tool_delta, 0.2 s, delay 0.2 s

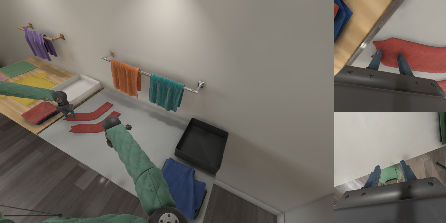R -211 800 481, 0 100 0, 80 0 -60, 55. L -709 994 876, 0 100 0, 100 0 8, 43. Base. Camera 1011, 6 70 71, 100 -9 0

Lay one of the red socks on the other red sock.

R500500500 L500500505500500500500 B500500500
